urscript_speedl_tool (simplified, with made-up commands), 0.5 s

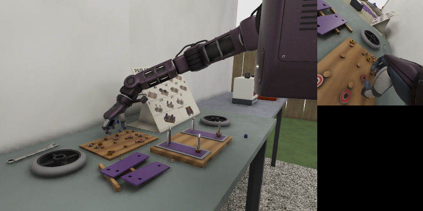R -161 276 781, 0 100 0, -76 0 -66, 18, tips 14 18 91, 14 60 91, 6 37 62, -8 34 55, -18 32 50. Base. Camera 307, 0 21 98, 100 -1 0

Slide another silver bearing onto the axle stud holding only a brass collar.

speedl(in_tool([0.001, 0.001, 0.044, 0.00, 0.00, 0.00]), a=5)
rq_move(197)
set_thumb([0.000, 0.000, 0.000])
set_index([0.000, 0.000, 0.000])
set_middle([0.000, 0.000, 0.000])
set_ring([0.000, 0.000, 0.000])
set_little([0.000, 0.000, 0.000])
set_base([0.000, 0.000, 0.000])
